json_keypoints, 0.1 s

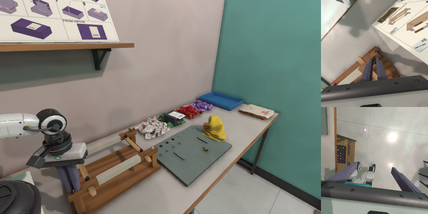R 416 -145 416, 0 0 -100, 0 -100 0, 128. L 141 535 150, 0 0 -100, -84 55 0, 13. Base. Head 49 24. Camera 131 69 611, 60 69 -41, 75 -66 0
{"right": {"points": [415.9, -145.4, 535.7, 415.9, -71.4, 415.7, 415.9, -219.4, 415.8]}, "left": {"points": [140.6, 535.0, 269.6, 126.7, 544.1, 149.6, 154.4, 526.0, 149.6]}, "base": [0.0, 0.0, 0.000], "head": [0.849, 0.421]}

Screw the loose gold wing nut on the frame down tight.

{"right": {"points": [416.0, -145.2, 535.6, 416.0, -71.3, 415.5, 416.0, -219.3, 415.6]}, "left": {"points": [140.5, 535.2, 268.8, 135.3, 543.8, 148.8, 145.8, 526.8, 148.8]}, "base": [-0.1, 0.0, 0.000]}
